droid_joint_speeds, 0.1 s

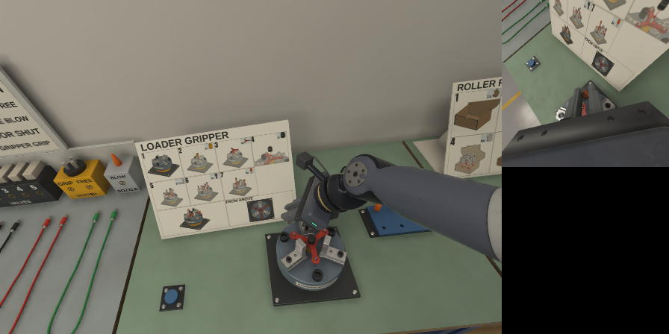R joints -25 24 94 38 36 115, 493 292 184, 30 54 -79, 89 -45 2, 15. Torso joints 524. Base. Camera 173 343 683, 69 4 -72, -4 -99 -10

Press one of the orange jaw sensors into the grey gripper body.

[-0.14, 0.02, 0.06, -0.06, -0.04, 0.04, 0.93, 0.000, 0.000, 0.000, 0.00]
